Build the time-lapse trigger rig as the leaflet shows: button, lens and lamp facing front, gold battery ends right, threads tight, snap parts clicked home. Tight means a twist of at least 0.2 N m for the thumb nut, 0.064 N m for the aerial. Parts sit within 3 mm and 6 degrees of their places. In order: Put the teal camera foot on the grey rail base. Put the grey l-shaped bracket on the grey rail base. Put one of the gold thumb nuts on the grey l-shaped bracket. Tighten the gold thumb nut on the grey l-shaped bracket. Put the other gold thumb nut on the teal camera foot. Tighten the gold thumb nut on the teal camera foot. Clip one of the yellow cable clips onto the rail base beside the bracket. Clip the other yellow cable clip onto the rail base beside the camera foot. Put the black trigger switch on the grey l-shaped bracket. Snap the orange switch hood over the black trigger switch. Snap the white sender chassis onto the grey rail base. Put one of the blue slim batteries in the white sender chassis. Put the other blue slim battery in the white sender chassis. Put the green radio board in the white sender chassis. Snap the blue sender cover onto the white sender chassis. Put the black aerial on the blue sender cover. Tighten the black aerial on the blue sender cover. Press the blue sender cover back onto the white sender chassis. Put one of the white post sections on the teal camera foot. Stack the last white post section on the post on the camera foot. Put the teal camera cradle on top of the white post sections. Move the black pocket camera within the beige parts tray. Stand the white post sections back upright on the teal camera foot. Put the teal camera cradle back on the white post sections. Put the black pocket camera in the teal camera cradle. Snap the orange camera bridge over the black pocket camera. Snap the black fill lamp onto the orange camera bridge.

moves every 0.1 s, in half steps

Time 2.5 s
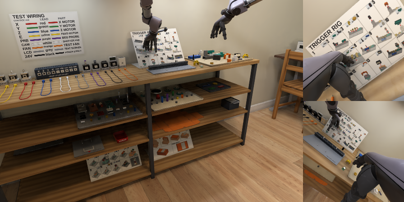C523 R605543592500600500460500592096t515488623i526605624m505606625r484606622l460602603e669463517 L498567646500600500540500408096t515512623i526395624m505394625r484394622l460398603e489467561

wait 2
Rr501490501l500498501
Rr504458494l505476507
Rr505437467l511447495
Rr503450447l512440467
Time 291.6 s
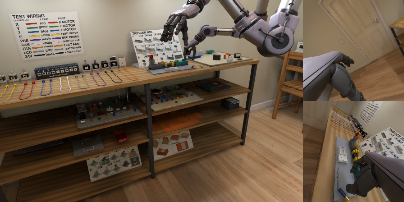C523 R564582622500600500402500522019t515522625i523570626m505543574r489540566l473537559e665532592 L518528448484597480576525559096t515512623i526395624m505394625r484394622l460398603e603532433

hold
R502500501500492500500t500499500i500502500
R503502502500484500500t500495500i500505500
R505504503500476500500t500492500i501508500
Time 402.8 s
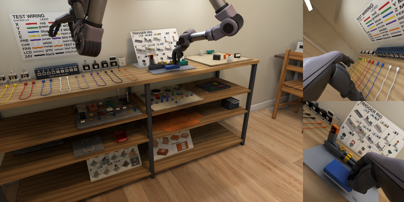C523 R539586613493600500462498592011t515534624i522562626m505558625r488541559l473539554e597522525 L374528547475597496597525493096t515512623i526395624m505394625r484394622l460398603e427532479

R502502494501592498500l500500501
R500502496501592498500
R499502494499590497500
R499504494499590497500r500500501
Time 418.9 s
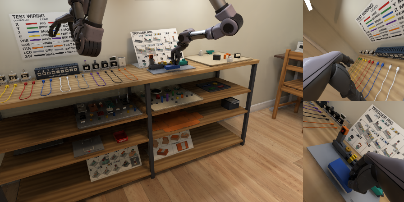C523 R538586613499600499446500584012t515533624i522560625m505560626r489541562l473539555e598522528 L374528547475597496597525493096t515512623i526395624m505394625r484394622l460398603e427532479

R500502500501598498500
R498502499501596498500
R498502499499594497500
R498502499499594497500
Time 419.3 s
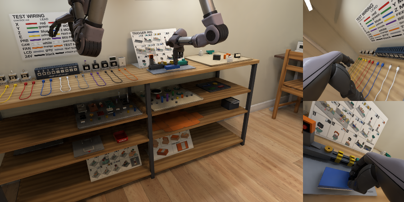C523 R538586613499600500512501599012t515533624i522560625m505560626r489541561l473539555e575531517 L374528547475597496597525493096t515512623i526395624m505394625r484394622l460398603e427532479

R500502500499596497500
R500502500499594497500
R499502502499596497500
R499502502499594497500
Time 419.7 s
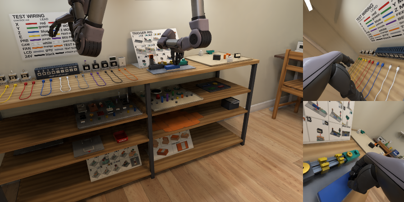C523 R538586614499600501573500568012t515532624i522560625m505560625r489541561l473539555e556536523 L374528547475597496597525493096t515512623i526395624m505394625r484394622l460398603e427532479

R500500500498596499500
R500500500498596499500
R499500502497574498500
R497500501497538498500
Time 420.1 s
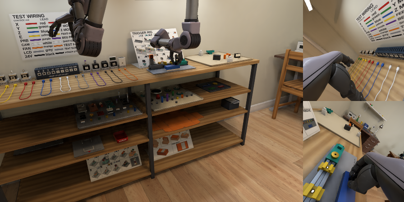C523 R538586614500600501599500511012t515532624i522560625m505560625r489541561l473539555e548538537 L374528547475597496597525493096t515512623i526395624m505394625r484394622l460398603e427532479

hold
hold
R500500500
R500500500500496500500t501501500i500499500m500499500
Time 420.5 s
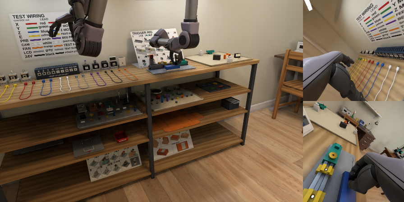C523 R538586614500600500600500506013t515532624i522560625m505560625r489541561l473539555e547539538 L374528547475597496597525493096t515512623i526395624m505394625r484394622l460398603e427532479

R498500499500492500500t499500500i500501500m500499500
R498498499500478500500t500499500m500501500
R498494499500458500500i500501500
R499494497500432500500t500498500i500501500m500501500
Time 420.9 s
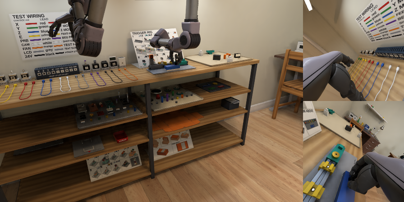C523 R538586614500600500597500523015t514531624i522561625m505561626r489541561l473539555e548538534 L374528547475597496597525493096t515512623i526395624m505394625r484394622l460398603e427532480

R499496497500410500500i500501500m500501500
R501498498502398501500t500496500i500504500m500505500
R501500498502396501500t500497500
R501500498502394501500i500504500r500500501l500500501
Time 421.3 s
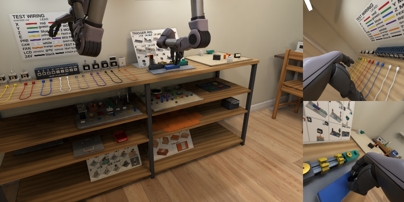C523 R538585613500600500560500580022t514528624i522565625m505565626r489541561l473539555e559535520 L374528547475597496597525493096t515512623i526395624m505394625r484394622l460398603e427532479

R502500497502390501500i500502500r500499503l500499503
R504498498501392503500t501500500r500499504
R503498499501394503500l500499503
R501498498501394503500m500500499r500500502
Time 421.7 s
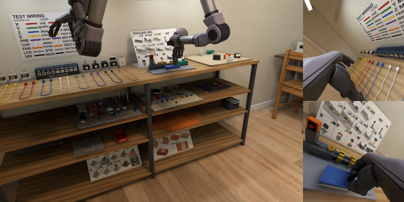C523 R538585613501600500485500599024t515527624i522567626m505566626r489540565l473538558e583529519 L374528547475597496597525493096t515512623i526395624m505394625r484394622l460398603e427532479

R501500498499392502500
R503500499499392502500
R503498502499392502500
R503500502498392503500
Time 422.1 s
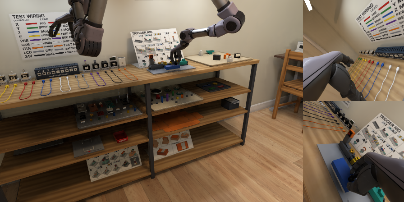C523 R539585613501600501419501558024t515527624i522567626m505566625r489540566l473537559e608516538 L374528547475597496597525493096t515512623i526395624m505394625r484394622l460398603e427532480

R502502501498394503500
R502502501497392501500
R502504501497394501500
R499502502496416502500
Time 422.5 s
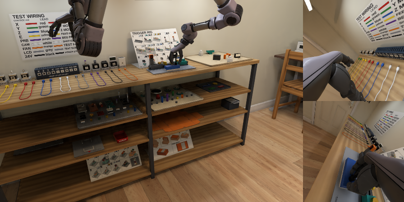C523 R539586613501600501401501485024t515527624i522567626m505566625r489540566l473537559e610511560 L374528547475597496597525493096t515512623i526395624m505394625r484394622l460398603e427532480

R499498502496456502500
hold
hold
hold
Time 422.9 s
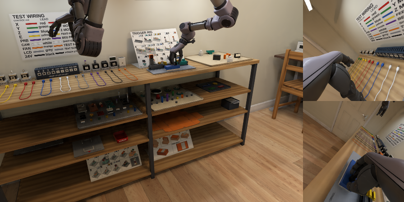C523 R539586613500600500406500466024t515527624i522567626m505566625r489540566l473537559e607513563 L374528547475597496597525493096t515512623i526395624m505394625r484394622l460398603e427532479

R500502500500504500500t500504500i500496500m500497500
R500502500500506500500t500505500i499494500m500496500
R501500498500510500500t500505500m500496500
R500500500500516500500t500504500i499494500m500496500
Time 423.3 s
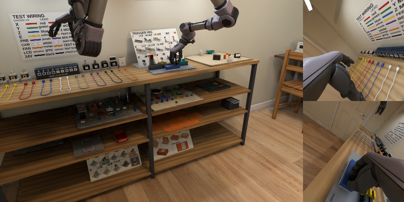C523 R539586613500600500404500471015t515532624i522562626m505563625r489540566l473537559e608512562 L374528547475597496597525493096t515512623i526395624m505394625r484394622l460398603e427532479

R500500500500526500500t500504500m500496500
R500500500500536500500t500501500i500498499m500499500
R503500499500558500500t500504498i500498498r500500499l500500499
R500500500500576500500i500498499m500499499r500500497l500500498
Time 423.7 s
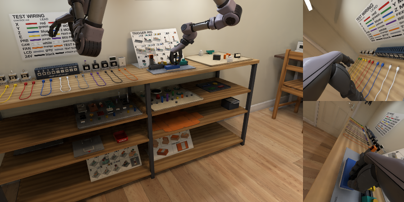C523 R539586613500600500400500499013t515534624i522561626m505562626r489540566l473537559e612510558 L374528547475597496597525493096t515512623i526395624m505394625r484394622l460398603e427532479

R498500499500584500500i500497499l500500497
R498500499502586501500t501501500i500496499r500500497
R498500499503588499500t501502500r500501498l500501498
R500500500501586498500r500501498
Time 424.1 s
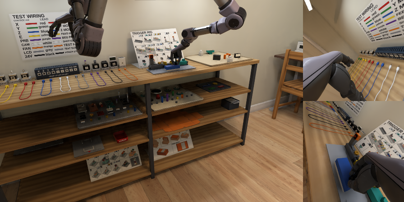C523 R539586613499600499414500551013t515534624i522561625m505562625r489540562l473537556e608516540 L374528547475597496597525493096t515512623i526395624m505394625r484394622l460398603e427532479

R500502500501588498500l500501499
R500502500501586498500
R500502500501588498500
R499500502501586498500
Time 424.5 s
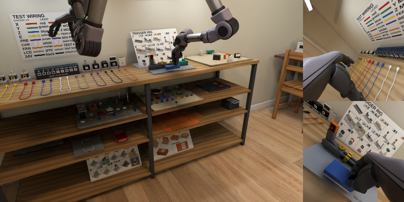C523 R538586613499600499468500595012t515534624i522560625m505562625r488541561l473539555e590526522 L373528547475597496597525493096t515512623i526395624m505394625r484394622l460398603e427532479

R500500500499588497500
R500502500499588497500
R500502500499588497500
R500502500499584497500
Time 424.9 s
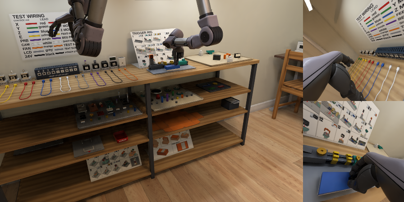C523 R538586613499600500532501595012t515534624i522560625m505561625r488541561l473539555e569533517 L373528547475597496597525493096t515512623i526395624m505394625r484394622l460398603e427532479

R502502501499586497500
R502500501499588497500
R502500501498586499500
R502502501498586499500
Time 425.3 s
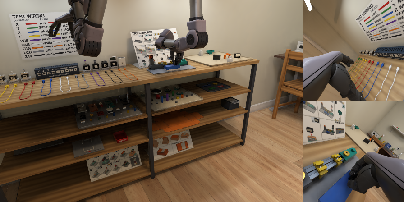C523 R538586613499600500582501557012t516533624i522560625m505561625r488541561l473539555e554537525 L373528547475597496597525493096t515512623i526395624m505394625r484394622l460398603e427532479

R502502501498586499500
R502500501499580497500
R500500500499550497500
R500500500498520499500t500504499i500499500
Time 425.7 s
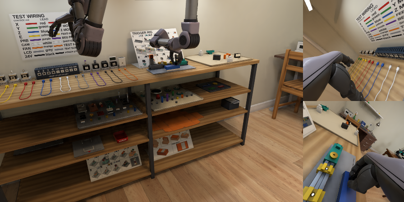C523 R538586614500600501600500509012t515533624i522560625m505561625r488541561l473539555e547539537 L374528547475597496597525493096t515512623i526395624m505394625r484394622l460398603e427532479

hold
hold
R501500498500492500500t500503499
R501498498500484500500t500501500i500499500
